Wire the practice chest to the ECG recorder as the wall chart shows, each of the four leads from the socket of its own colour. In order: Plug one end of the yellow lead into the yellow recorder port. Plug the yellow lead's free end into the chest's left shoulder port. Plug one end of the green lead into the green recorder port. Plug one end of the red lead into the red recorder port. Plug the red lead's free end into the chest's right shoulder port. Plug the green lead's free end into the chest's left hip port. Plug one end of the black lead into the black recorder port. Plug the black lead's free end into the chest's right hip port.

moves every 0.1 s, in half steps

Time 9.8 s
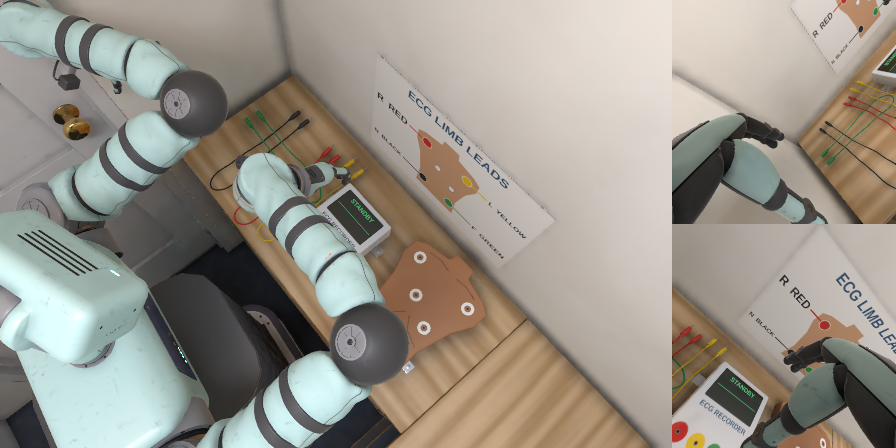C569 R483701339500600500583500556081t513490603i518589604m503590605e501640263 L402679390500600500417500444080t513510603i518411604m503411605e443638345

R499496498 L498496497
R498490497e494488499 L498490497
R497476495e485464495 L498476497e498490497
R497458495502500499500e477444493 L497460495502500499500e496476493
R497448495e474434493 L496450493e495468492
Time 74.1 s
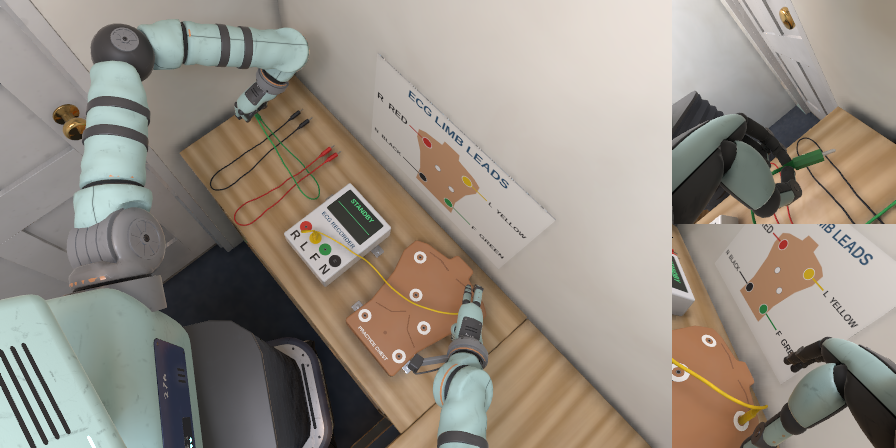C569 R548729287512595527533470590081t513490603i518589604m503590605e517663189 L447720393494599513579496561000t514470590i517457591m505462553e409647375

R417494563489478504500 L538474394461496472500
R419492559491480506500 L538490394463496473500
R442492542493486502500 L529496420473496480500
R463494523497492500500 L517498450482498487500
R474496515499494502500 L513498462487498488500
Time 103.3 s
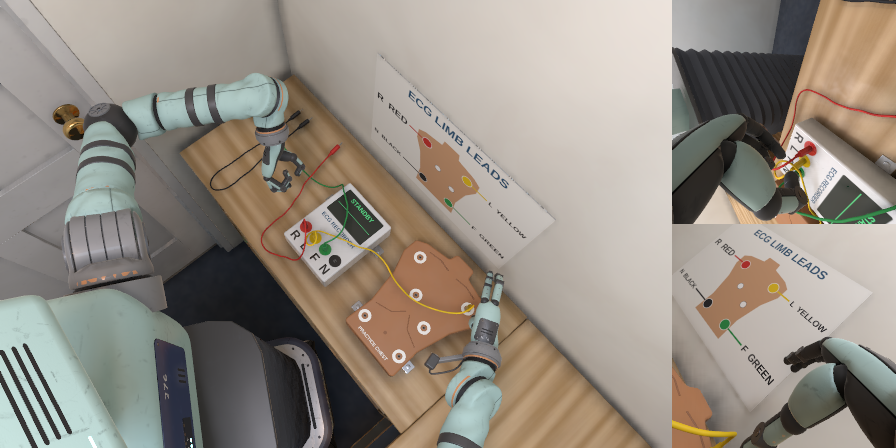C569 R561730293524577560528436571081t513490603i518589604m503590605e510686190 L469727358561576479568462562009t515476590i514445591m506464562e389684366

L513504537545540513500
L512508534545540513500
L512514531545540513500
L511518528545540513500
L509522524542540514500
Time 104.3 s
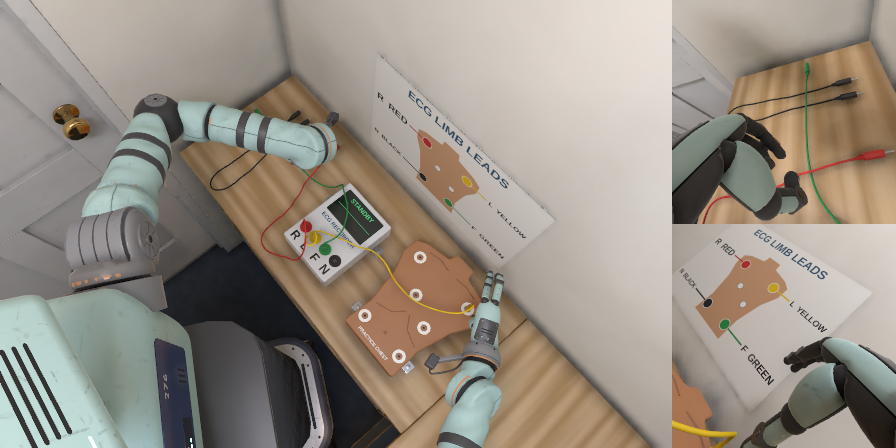C569 R561730293524577560528436571081t513490603i518589604m503590605e510686190 L475741376534593516589474462009t515476590i514445591m506464562e410687369

L504546515543538512500
L505548516539536511500
L505550516534534511500
L504544515521520505500
L501534513507506500500
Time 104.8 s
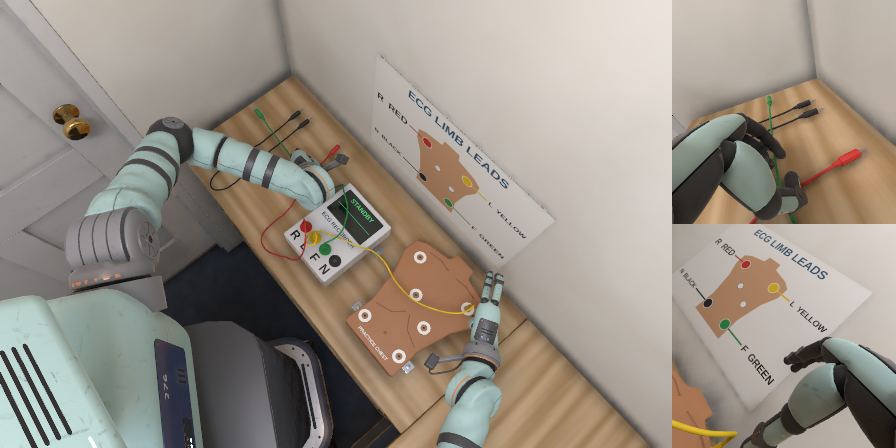C569 R561730293524577560528436571081t513490603i518589604m503590605e510686190 L477754381532588535574500433009t515476590i514445591m506464562e411697364

L498518506
hold
hold
hold
hold
hold
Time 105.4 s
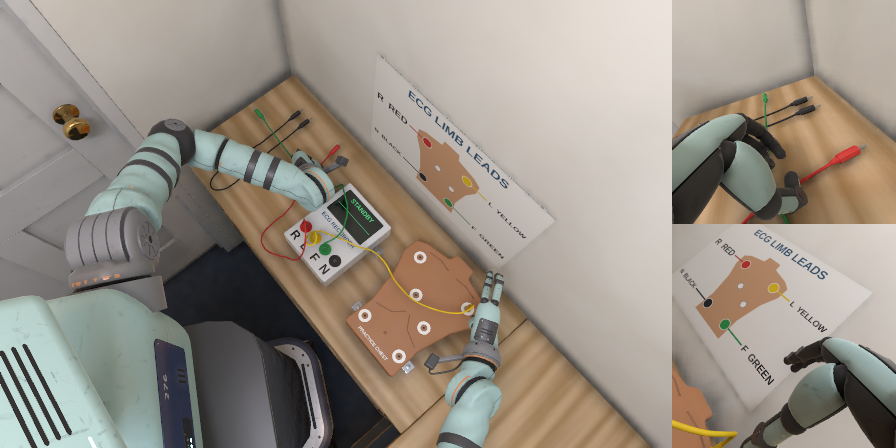C569 R561730293524577560528436571081t513490603i518589604m503590605e510686190 L477757382533588535574500432009t515476590i514445591m506464562e411697364

L512506511
L525514526
L531518533
L529520531
L524524525
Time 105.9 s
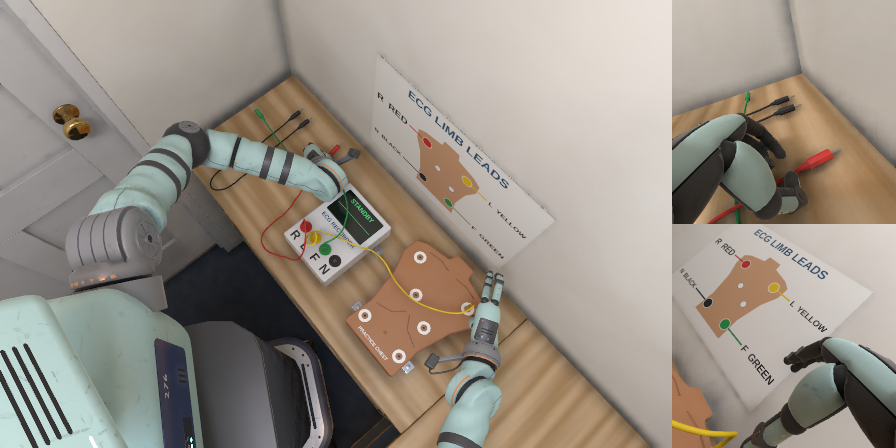C569 R561730293524577560528436571081t513490603i518589604m503590605e510686190 L484763390533588535574500433009t515476590i514445591m506464562e418698363

L519524519501502498500
L510520510
L504516505
hold
hold
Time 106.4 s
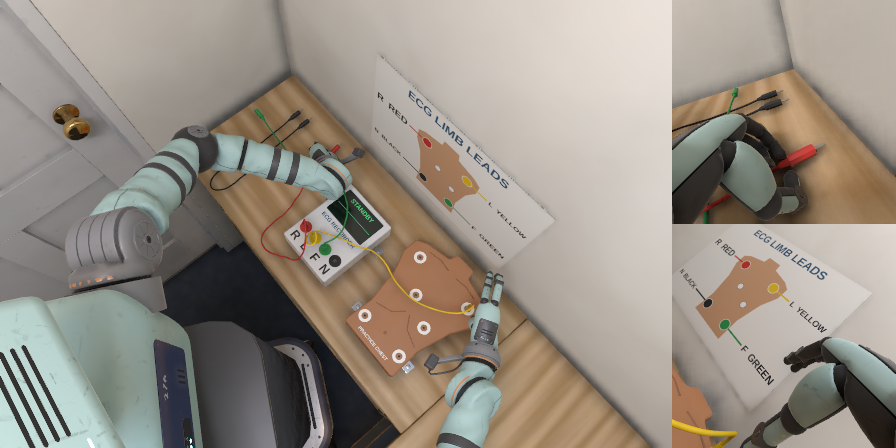C569 R561729292524577560528436571081t513490603i518589604m503590605e510686190 L486767393533587536573500432009t515476590i515445591m506464562e422700362

Li500499501
hold
Lt500498501i500502501
L498500499t499496501i500504501
L496498499
Lt500497500i501505500
Lt500498500i501505500
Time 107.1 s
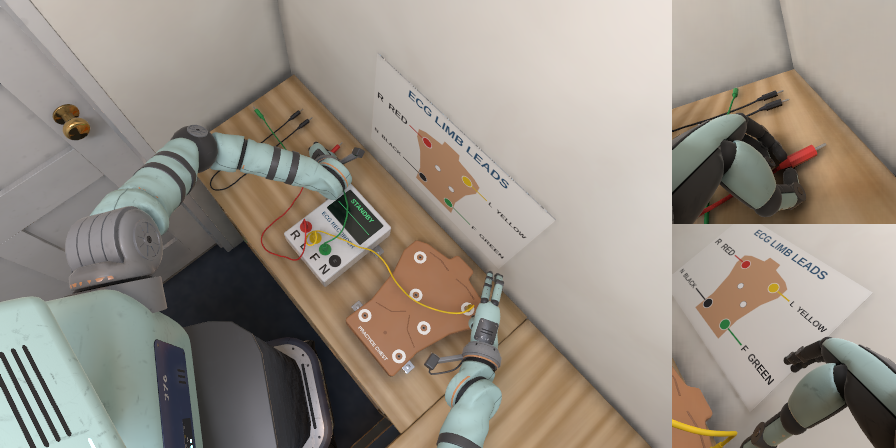C569 R561730293524577560528436571081t513490603i518589604m503590605e510686190 L486767393534587535573499432004t515473591i515449592m506464562e421700362

Li501505500
L497498500t499503500i500505500
Li500505500
Li500505500
L498492496t500498499i500501499
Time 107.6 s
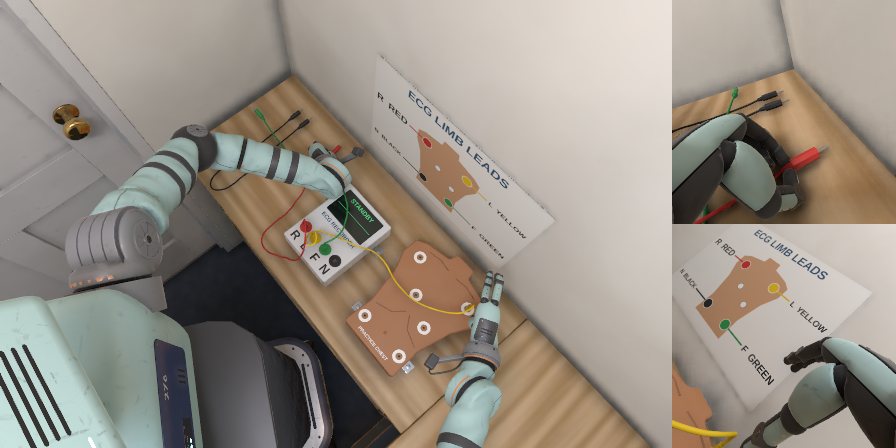C569 R561730293524577560528436571081t513490603i518589604m503590605e510686190 L486767393534587535573499432002t515474590i516456592m506464562e421700362

L498484496t500495499i500502498m500500498
L498472496t501493498m500500497
L496466495t500497499i500501499
L495476496t500497499i500502499m500500497
L497490498m500500497
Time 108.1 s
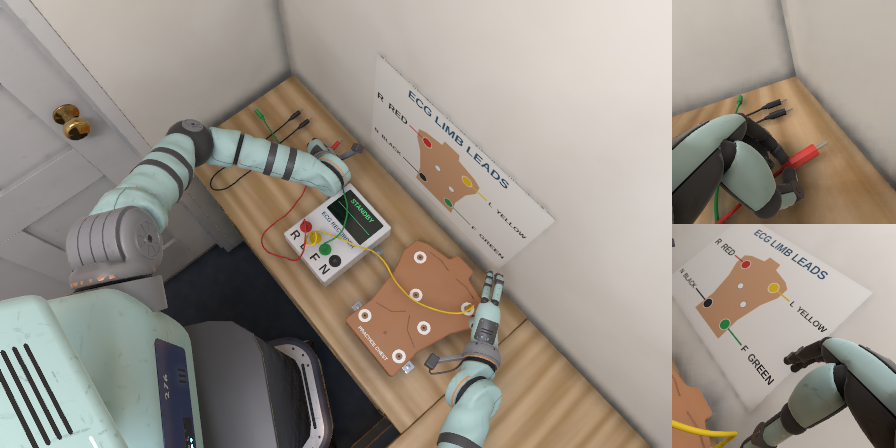C569 R561730293524577560528436571081t513490603i518589604m503590605e510686190 L485762393534587535573499432000t515472590i516455591m506464559e420697364

hold
Lm500499498
hold
hold
hold
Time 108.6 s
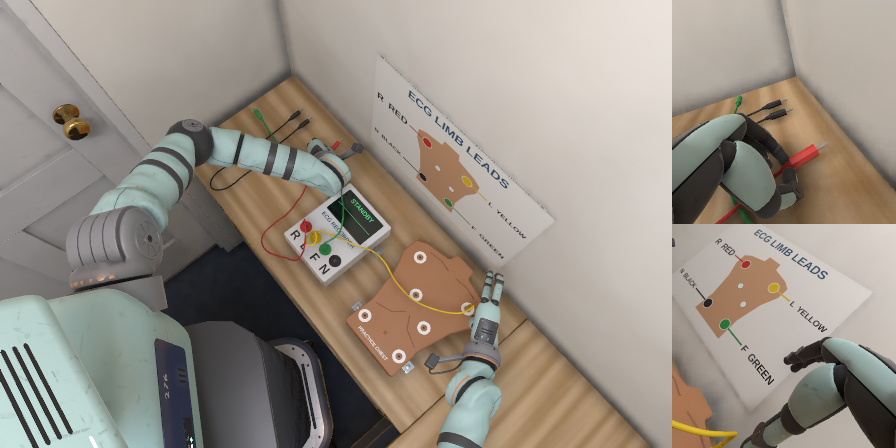C569 R561730293524577560528436571081t513490603i518589604m503590605e510686190 L485762393533587535573500432000t515472590i516455591m506463556e420697364

hold
hold
hold
hold
hold
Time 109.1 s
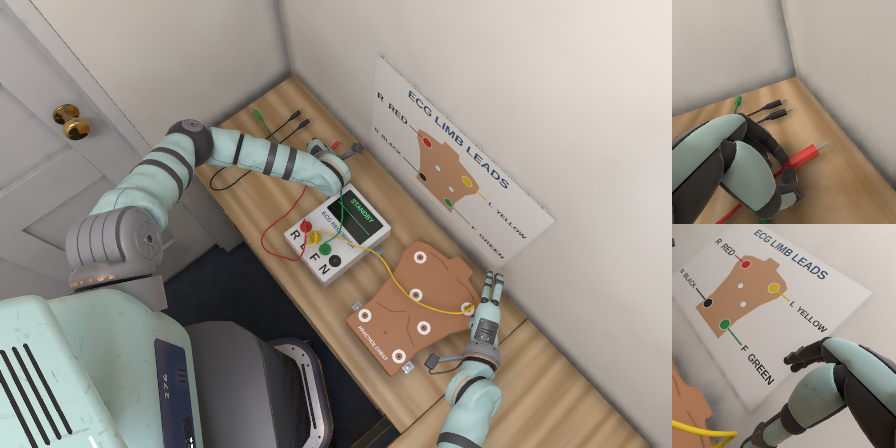C569 R561730293524577560528436571081t513490603i518589604m503590605e510686190 L485762393533587535573500432000t515472590i516455591m506463556e420697364

L495474494500498500500t501497499i501503499
L489450487497496500500t501496498i501504498
L484432481491492498500t501495498m500500499
L482416477485488497500t501494498i501505497m500500498e479474515
L479400472480484497500t501493498i501506497e483462520
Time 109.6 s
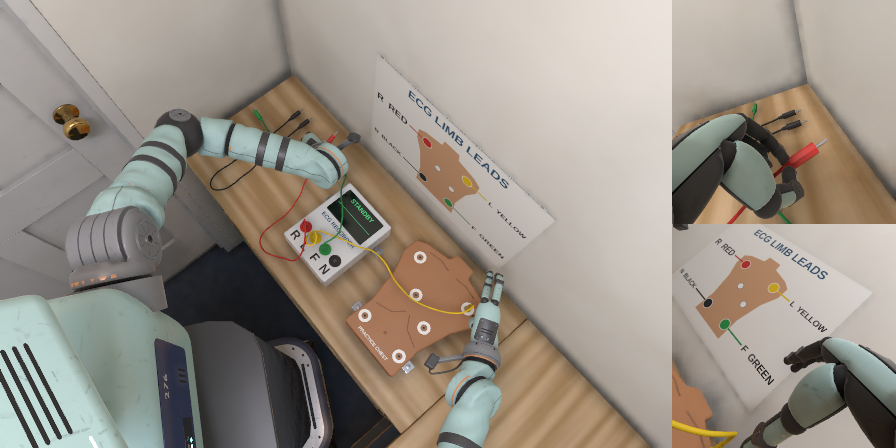C569 R561730293524577560528436571081t513490603i518589604m503590605e510686190 L483748389533589532577494436000t515471590i516456591m506463555e415692367

L478390466475482497500t501492497i501507496m500500498e489436529
L473390455474478495500t501492496i501508496e492410534
L467398443472476497500t501491495i501509495
L457424424470476497500
L450452406468476496500t501490496
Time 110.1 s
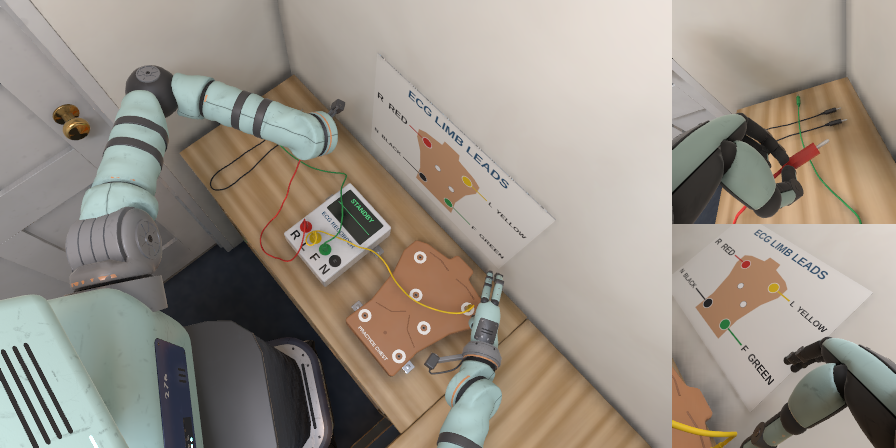C569 R561730293524577560528436571081t513490603i518589604m503590605e510686190 L474722375532593516587477456000t515470590i516457591m506463553e411668374

L446476395466474495500
L446490391466472495500
L446496391464472495500e468486499
L446498391464472495500e468498496
L451498387464472495500e474508495
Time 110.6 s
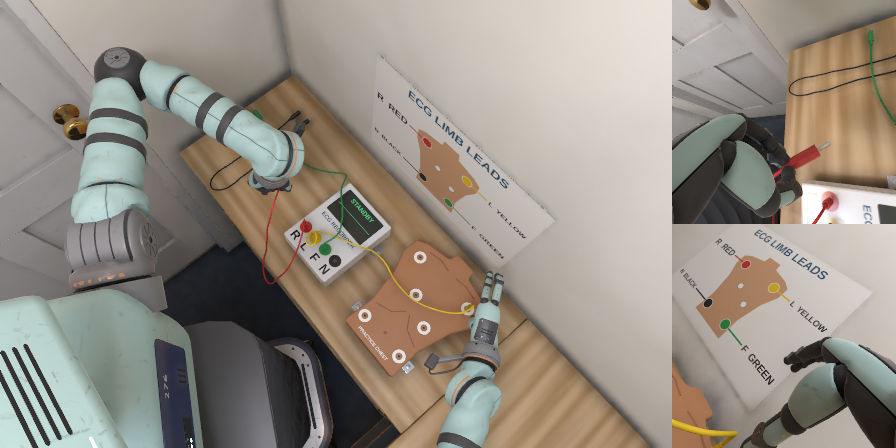C569 R561730293524577560528436571081t513490603i518589604m503590605e510686190 L460720345536593496592463488000t514470590i516456592m506463553e403660375

L464498387462472494500e482524494
L496498388462472494500e507552498
L529496390463472493500e538574496
L561496401463472493500e560588490
L581496411462472494500e570592482
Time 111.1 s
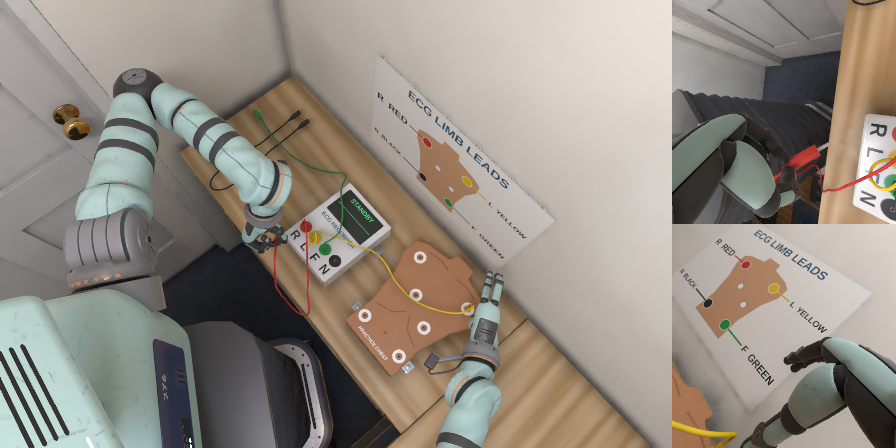C569 R561729293524577560528436571081t513490603i518589604m503590605e510686191 L463720316546586477588460525000t514470590i516456592m506463553e408674373

L591494418462472494500e572590473
L595494428463472493500e566584464
L604496457466472492500e553572462
L612498490466472492500e540560462
L611500525466472492500e527548467
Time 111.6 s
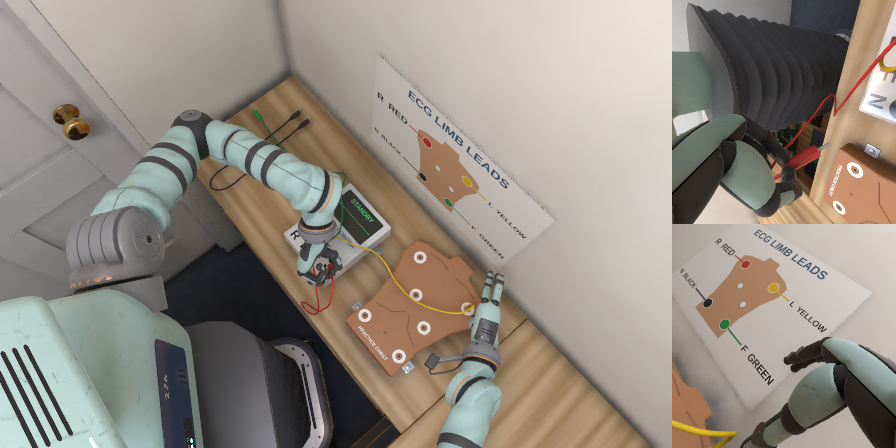C569 R561729293524577560528436571081t513490603i518589604m503590605e510686190 L491719302557573463576470558000t514470590i516456592m506463553e425694365

L605502550469472492500e520538473
L601502562469474492500e526530475
L601504565472474491500e536528472
L599518561473474493500
R498496496 L590538554475476494500
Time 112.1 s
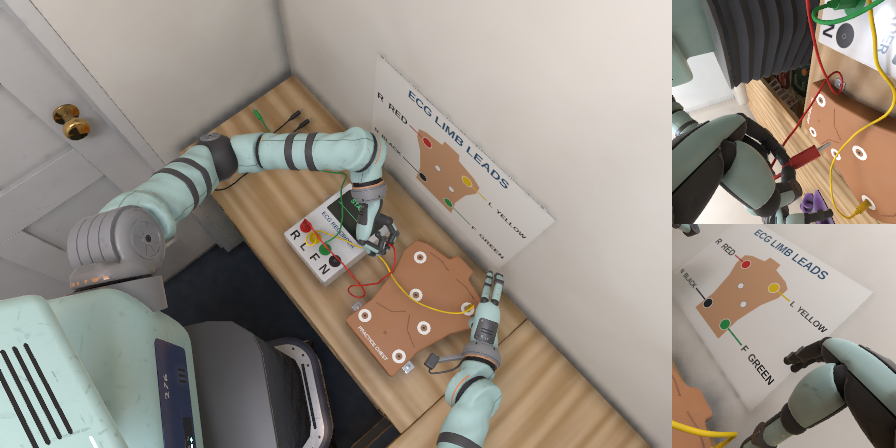C569 R561730293524577560528436571081t513490603i518589604m503590605e510686190 L520721318570559459558487580000t514470590i516457592m506463553e433702357

L565564536478478493500
L543582516482480494500
L533578499485484497500
L533560489490488497500
L532536484
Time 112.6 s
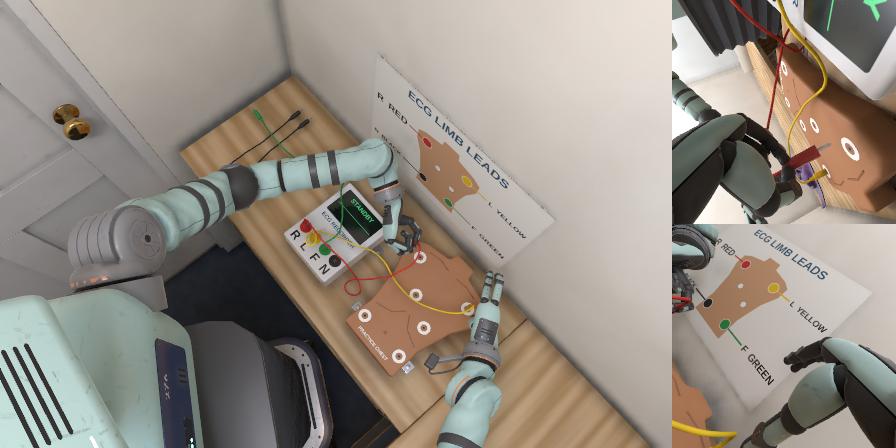C569 R561729293524577560528436571081t513490603i518589604m503590605e510686190 L533740322578548460546500589000t514470590i516457592m506463553e441711345

L530514483
L518502489
Lt501493497i501507496
Lt501496498i501505498
L497496498
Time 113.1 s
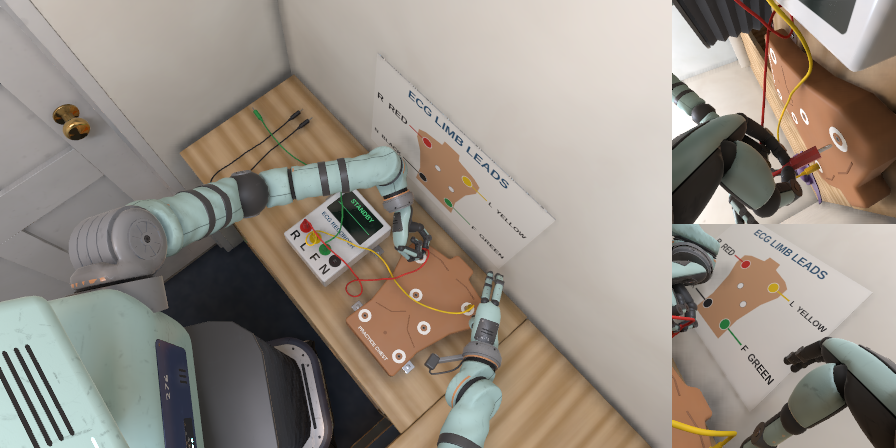C569 R561730293524577560528436571081t513490603i518589604m503590605e510686190 L538742320578549461545500589000t514470590i517456592m506463553e445711343

hold
Lt501495498i500505497
hold
hold
hold
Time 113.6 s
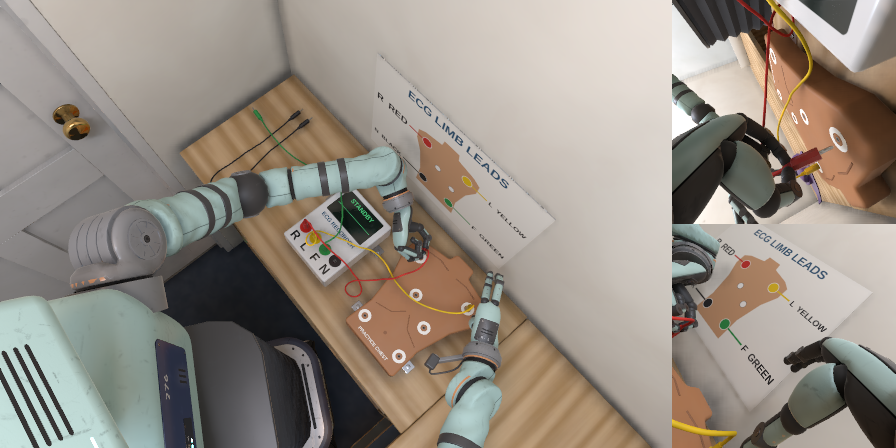C569 R561730293524577560528436571081t513490603i518589604m503590605e510686190 L538742320578549461545500589000t514470591i516456592m506463553e445711343

hold
hold
hold
L501500496490498500500
L502502494481498499500
